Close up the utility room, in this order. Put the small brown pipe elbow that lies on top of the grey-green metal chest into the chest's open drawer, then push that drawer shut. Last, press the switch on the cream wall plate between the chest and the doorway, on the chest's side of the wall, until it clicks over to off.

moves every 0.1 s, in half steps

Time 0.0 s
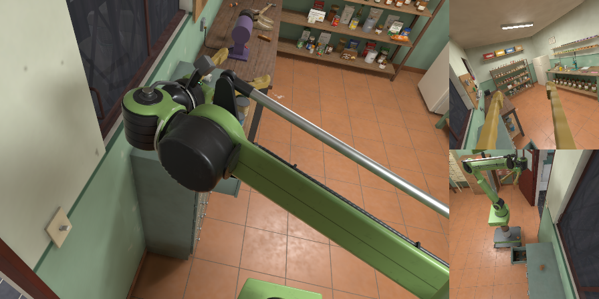C547 R521583390565507576576509435096e603597267

R504500499500500500466
R500502508501500506500
R492508519500498518500
R482518537500496533500
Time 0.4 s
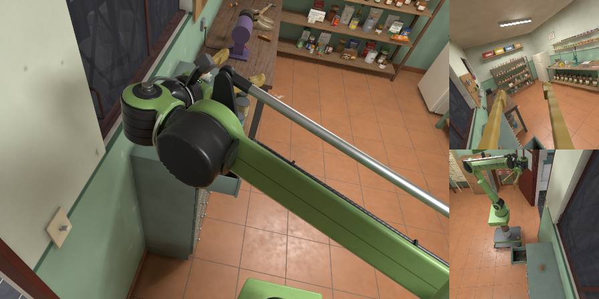C547 R520585392563512577575515436078e602596267

R473526552500496549500
R469534565500500561500
R464538570500502569500
R466540571502506572500
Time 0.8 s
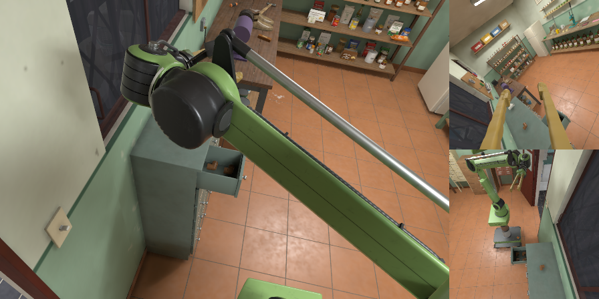C547 R512592406553537576560547435062e592593269

R468540569502512574500
R470542567502516574500
R472540568502520572500
R479540565502524570500
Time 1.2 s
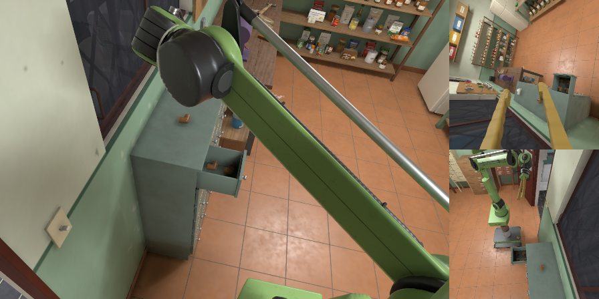C547 R506601420538560571520569431062e582591272

R479542563500526569500
R481542564499530567500
R484540562499532565500
R484540560498536563500
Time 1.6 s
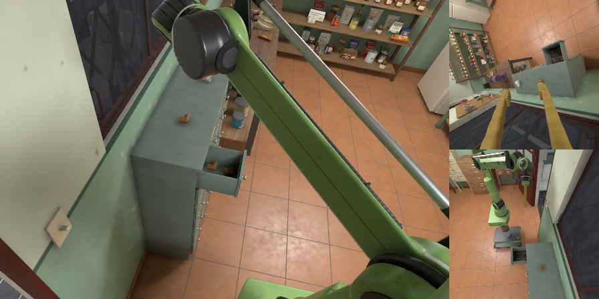C547 R501610433521574564471567432062e573589277

R486542558496540562500
R490542559494540562500
R492542560492542560500
R495542556491544557500
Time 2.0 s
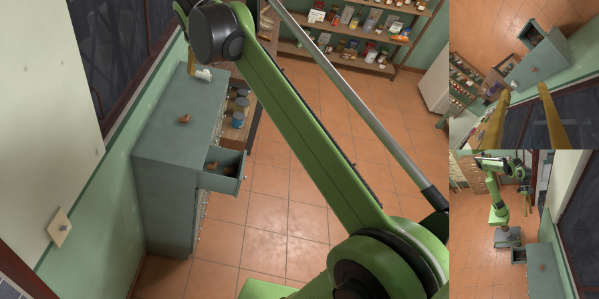C547 R498619446505583556427541446062e567588285

R495544556489546555500
R497546556487548555500
R499544555486550552500
R502546553484550552500
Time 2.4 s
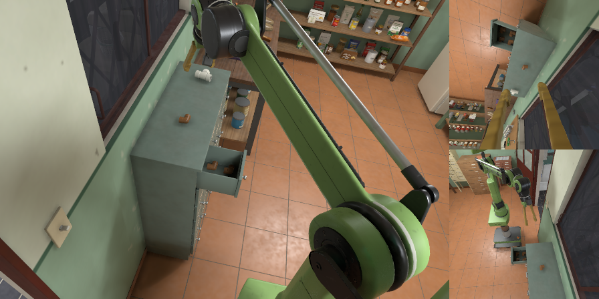C547 R496629457491587549403504475062e562588294

R504546552482550549500
R506546552478550549500
R506548552476550548500
R508550551474550548500
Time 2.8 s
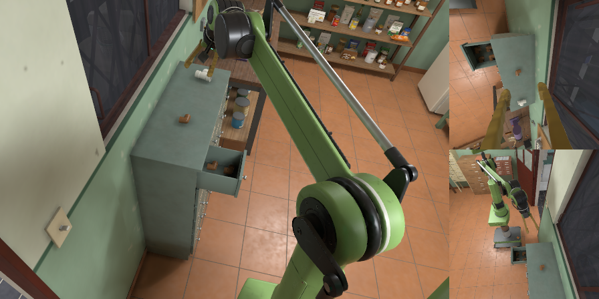C547 R496640468476588541406468513062e559589305

R511548549473550546500
R511550549471548545500
R511554549467548544500
R513552545465546544500
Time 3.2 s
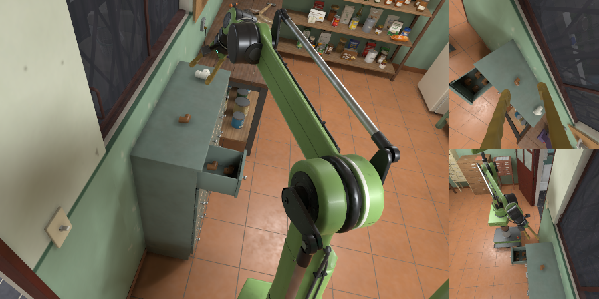C547 R498651478460586532432449553062e558591317

R516552544463546544500
R516554544461544541500
R516556544459544543500
R517562546459542543500
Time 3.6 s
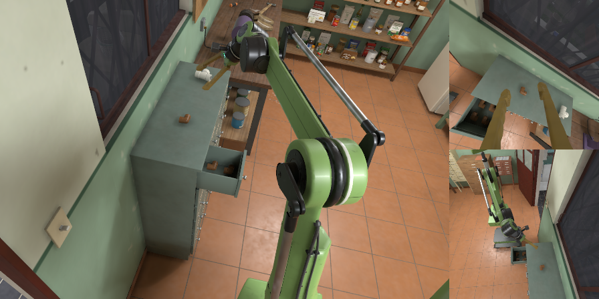C547 R500663488444579524471453584062e559595330

R521566547457540542500
R523576549455536542500
R526586554455532540500
R526594554460528537500
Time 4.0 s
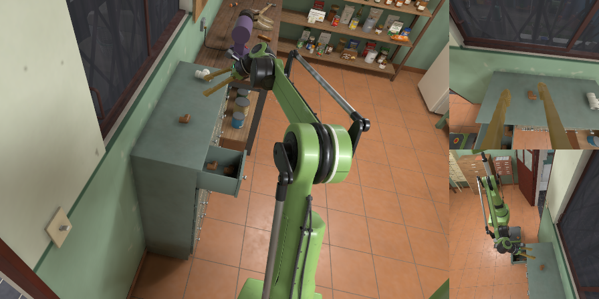C547 R504680498427566517504479598062e562602348

R522596551465522530500
R519600547473516523500
R513604545480510516500
R507606538488506510500
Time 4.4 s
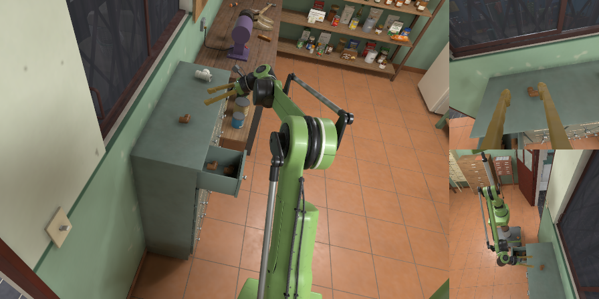C547 R507701508419556514517499599062e565613366

R495606534495504503500
R485600526
R478588518
R477568514
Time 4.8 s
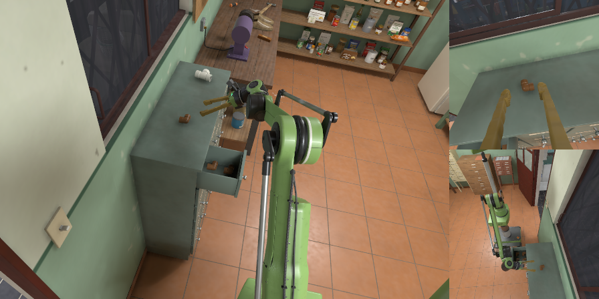C547 R504722514418556515518500598062e564624378

R482544509
R489522502
R496508499
hold
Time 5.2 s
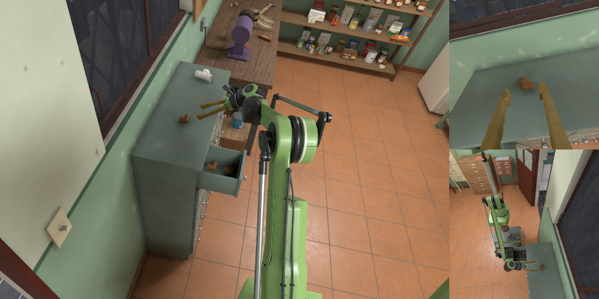C547 R501726514419556515518500598062e562627381

hold
R504498501
hold
hold
R506496499
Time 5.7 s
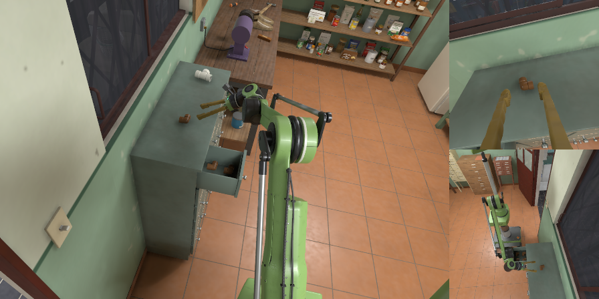C547 R501726514419556515518500598062e562627381

hold
hold
R502500500
hold
R500502500
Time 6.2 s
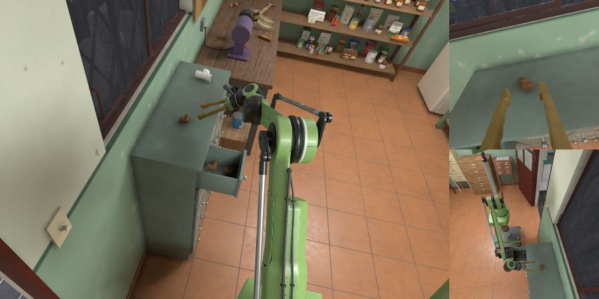C547 R502726514419556515518500598062e562627381

R489510502
R476522507
R463534511500498500500
R457540512
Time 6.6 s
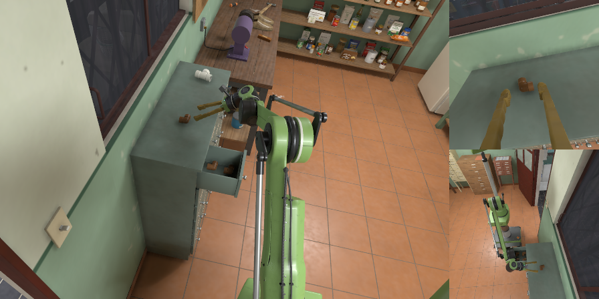C547 R498729515419556515518500598062e560629383

R457542512
R462538509
R470532506
R476526505
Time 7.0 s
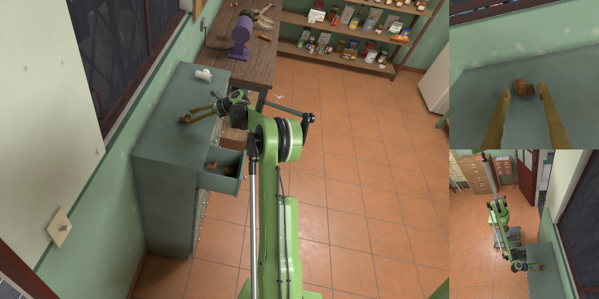C547 R488739518419556514517500599062e556635388

R479522504
R483518503
R492508500
hold
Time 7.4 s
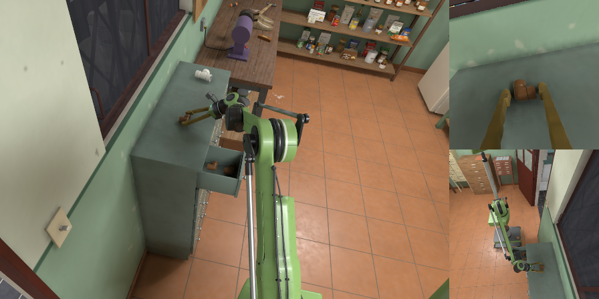C547 R484743518419556514517500599062e554637390

R504500499500500502477
hold
hold
R502498500
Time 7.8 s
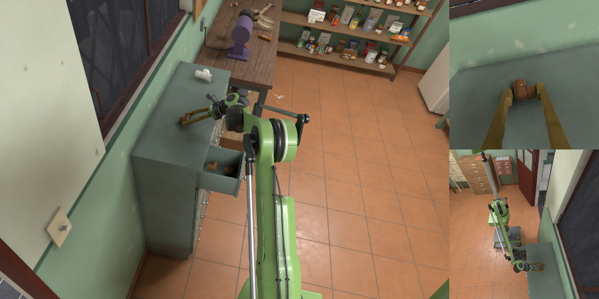C547 R484743518418556514517500599049e554638390

hold
hold
hold
hold
